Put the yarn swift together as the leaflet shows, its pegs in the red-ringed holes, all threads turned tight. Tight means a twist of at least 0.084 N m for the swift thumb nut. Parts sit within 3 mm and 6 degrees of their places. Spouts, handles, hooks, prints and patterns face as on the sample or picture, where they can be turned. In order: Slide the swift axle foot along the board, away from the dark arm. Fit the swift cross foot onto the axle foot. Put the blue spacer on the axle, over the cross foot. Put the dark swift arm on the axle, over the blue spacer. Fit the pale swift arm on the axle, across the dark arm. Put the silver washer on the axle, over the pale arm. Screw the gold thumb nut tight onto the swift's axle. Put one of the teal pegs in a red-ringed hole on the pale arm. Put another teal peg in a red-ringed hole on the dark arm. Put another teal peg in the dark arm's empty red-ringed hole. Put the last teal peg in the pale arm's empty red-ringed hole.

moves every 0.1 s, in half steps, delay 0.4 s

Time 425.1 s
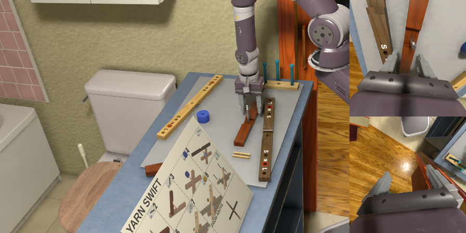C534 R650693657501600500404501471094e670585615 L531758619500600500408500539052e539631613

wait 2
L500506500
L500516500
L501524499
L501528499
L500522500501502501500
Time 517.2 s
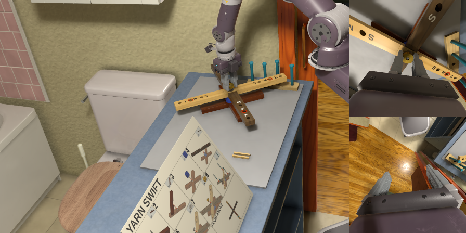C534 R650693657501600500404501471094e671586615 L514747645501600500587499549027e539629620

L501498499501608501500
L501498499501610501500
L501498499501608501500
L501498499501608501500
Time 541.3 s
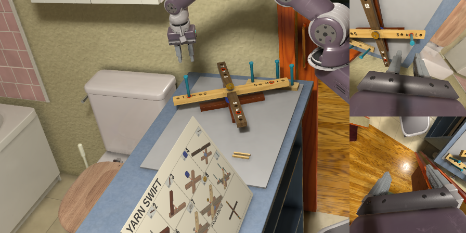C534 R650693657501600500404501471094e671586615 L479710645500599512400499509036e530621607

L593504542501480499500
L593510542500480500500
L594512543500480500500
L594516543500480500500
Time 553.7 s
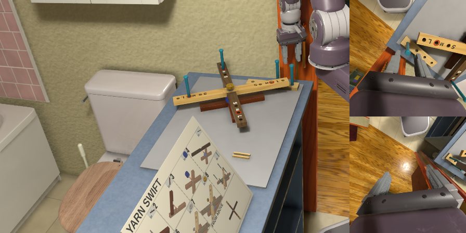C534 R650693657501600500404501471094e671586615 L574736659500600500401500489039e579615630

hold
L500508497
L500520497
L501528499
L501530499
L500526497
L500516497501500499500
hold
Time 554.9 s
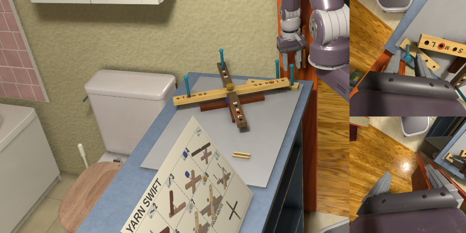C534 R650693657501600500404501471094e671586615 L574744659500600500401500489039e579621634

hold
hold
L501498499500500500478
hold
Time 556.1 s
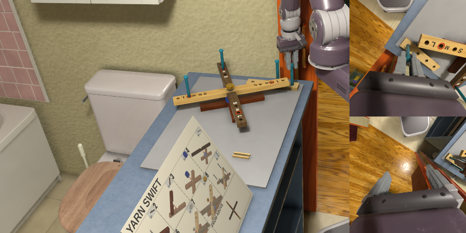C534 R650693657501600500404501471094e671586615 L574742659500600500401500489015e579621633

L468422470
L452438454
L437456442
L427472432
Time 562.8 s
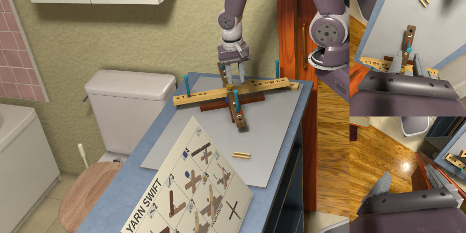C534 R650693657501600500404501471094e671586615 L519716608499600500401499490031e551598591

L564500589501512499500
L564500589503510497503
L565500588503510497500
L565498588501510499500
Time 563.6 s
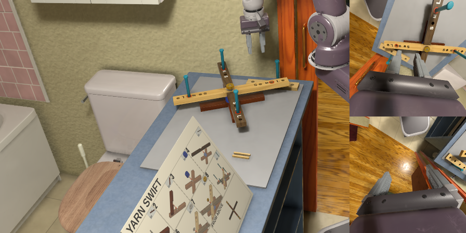C534 R650693657501600500404501471094e671586615 L542709641499600499400499503034e566597606

L542532557504506499500
L532548542503504497500
L520566525
L510578513
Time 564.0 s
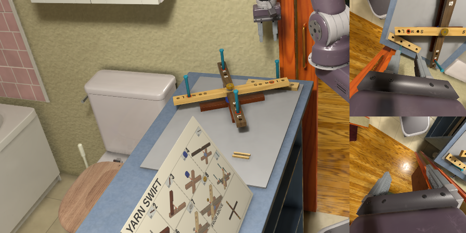C534 R650693657501600500404501471094e671586615 L555710660499600499401499512039e572601617

L504574504
L503562500
L501542499
L501524499
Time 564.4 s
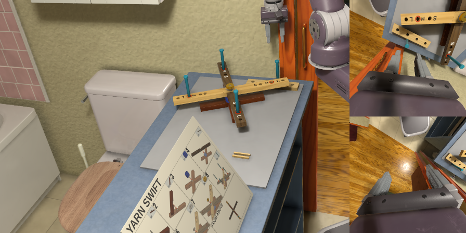C534 R650693657501600500404501471094e671586615 L562720670500600499401500515039e574610627

L501510499501500501500
hold
hold
hold
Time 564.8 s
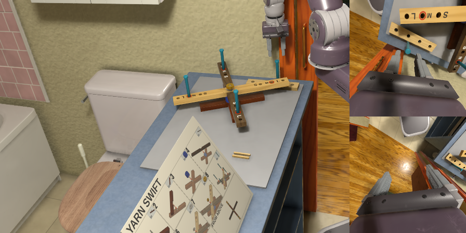C534 R650693657501600500404501471094e671586615 L563734671500600499401500515039e573619633

hold
L500498497
hold
L500500497
hold
L500498497
hold
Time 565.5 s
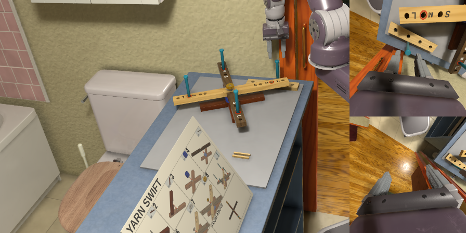C534 R650693657501600500404501471094e671586615 L563735671500600500401500515039e573620634

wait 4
L500508500
L500520500
L501528499
L501532499
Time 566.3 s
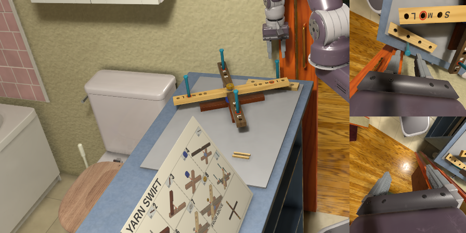C534 R650693657501600500404501471094e671586615 L563736671500600500401500515039e573620634

L501526499
L500516497
L500508497
hold
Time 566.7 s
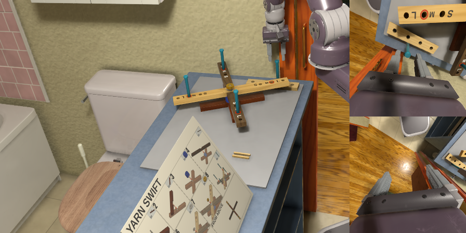C534 R650693657501600500404501471094e671586615 L563740671500600500401500515039e572623635

hold
L501498499500502500483
hold
hold
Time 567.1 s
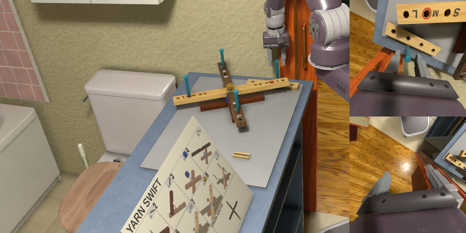C534 R650693657501600500404501471094e671586615 L562744671500600500401500515039e572627637

hold
L500498497500500500478
hold
hold
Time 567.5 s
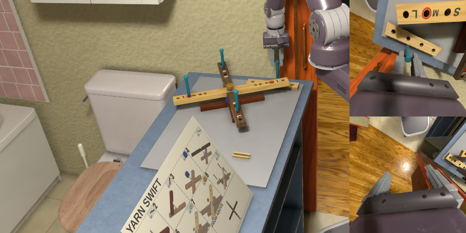C534 R650693657501600500404501471094e671586615 L563744671500600500401500516022e572627637

hold
L501486499
L501470499
L499448496
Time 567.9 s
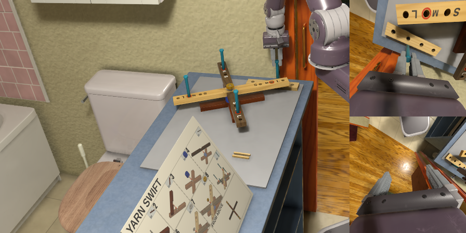C534 R650693657501600500404501471094e671586615 L563744671500600500401500516014e572627637

L498432490
L492428476
L484434459
L476450441
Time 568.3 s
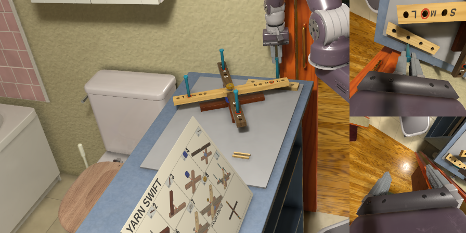C534 R650693657501600500404501471094e671586615 L563740671500600500401500516013e572624636

L470468427
L470480427
L476488435
L484502454
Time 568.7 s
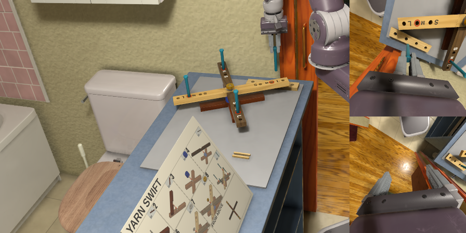C534 R650693657501600500404501471094e671586615 L560725665500600500401500516013e572612628

L490514471
L496516487
L500516494
hold
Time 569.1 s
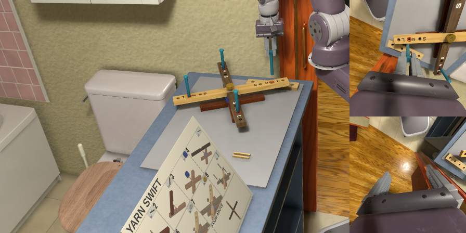C534 R650693657501600500404501471094e671586615 L554722650500600500401500516013e569605618

L500502497
hold
hold
hold
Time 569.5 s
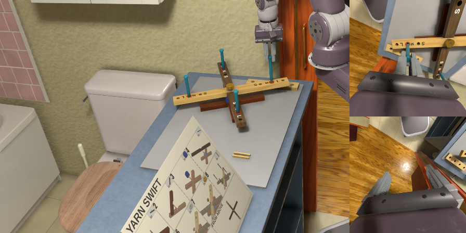C534 R650693657501600500404501471094e671586615 L553726648500600499401500516013e567606618

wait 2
L503504497
L503510497
L501512499
L501514499
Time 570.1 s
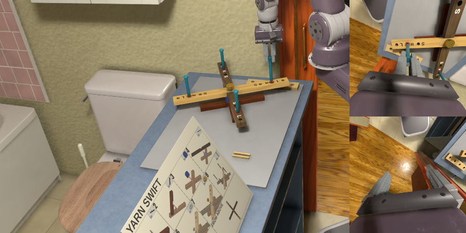C534 R650693657501600500404501471094e671586615 L553726648500600500401500516013e567607619

L501516499
L501518499
L500522497
L500524497
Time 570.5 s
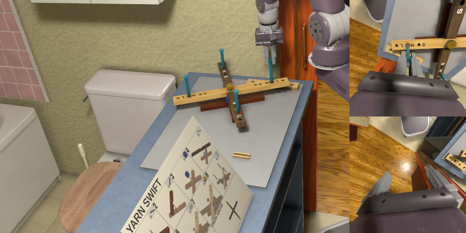C534 R650693657501600500404501471094e671586615 L553728648500600499401500516013e567608620

L500524497
L500522497
hold
hold
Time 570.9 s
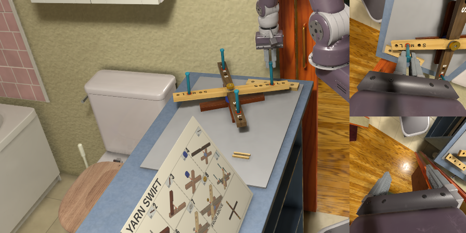C534 R650693657501600500404501471094e671586615 L554732648500600500401500516013e566611622

hold
hold
hold
hold
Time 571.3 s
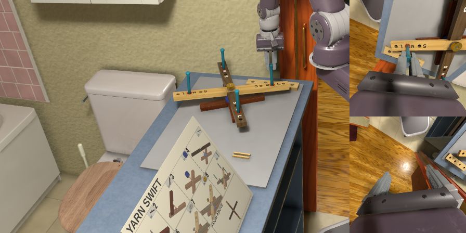C534 R650693657501600500404501471094e671586615 L554734648499600500401499516013e566613623

L499502496
L498490493
L498484493500502500500
L500482494500502500518
hold
L503494497
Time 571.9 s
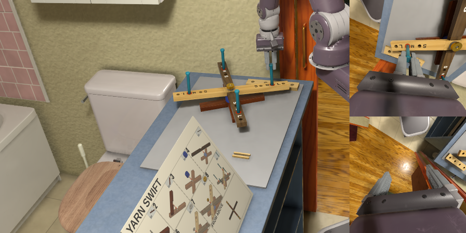C534 R650693657501600500404501471094e671586615 L554734648500600500401500516013e565612623

hold
L501496499
L500486497
L500472497
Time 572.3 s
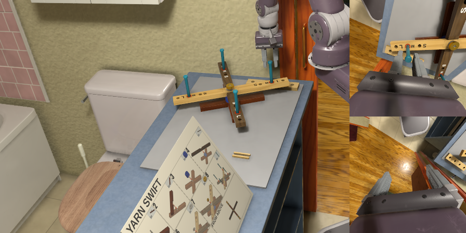C534 R650693657501600500404501471094e671586615 L553731647500600500401500517031e566610621

L501450499
L501432499
L501430499
L503440497
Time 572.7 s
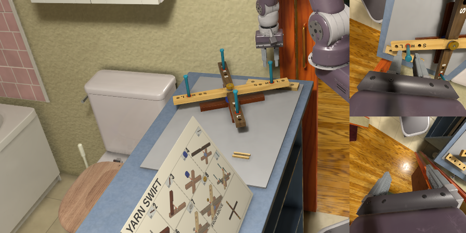C534 R650693657501600500404501471094e671586615 L553729647500600500401500517031e566609620

L501458499
L500476500
L499488499
hold
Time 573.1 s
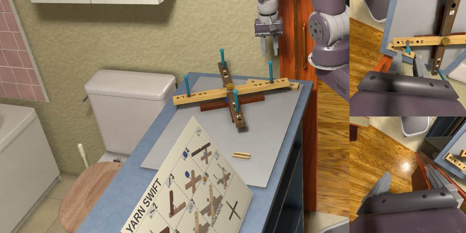C534 R650693657501600500404501471094e671586615 L553717647500600500401500517031e570601613

hold
hold
hold
hold
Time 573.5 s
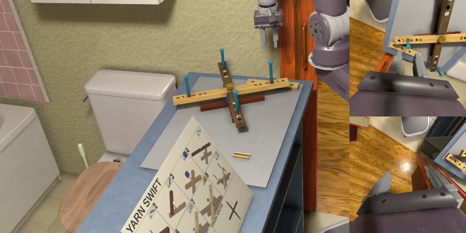C534 R650693657501600500404501471094e671586615 L553711647500600500401500517031e571597609

hold
hold
hold
hold
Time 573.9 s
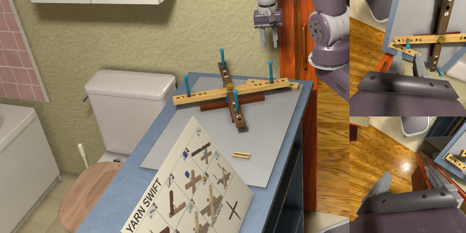C534 R650693657501600500404501471094e671586615 L553711647500600500401500517031e571597609

hold
hold
hold
hold
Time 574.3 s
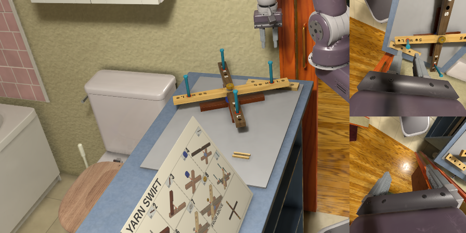C534 R650693657501600500404501471094e671586615 L553711647500600500401500517031e571597609

done
